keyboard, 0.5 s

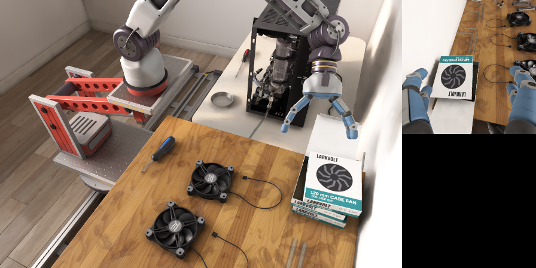R 268 590 551, -13 70 -70, -96 8 26, 126, tips 18 -81 142, 18 81 142, -18 81 142, -18 -81 142. Base. Camera 794, -4 72 69, 100 5 0

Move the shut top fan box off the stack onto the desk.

> d32 f39 s57 k3 e4 j6 thumb 0 -1 0
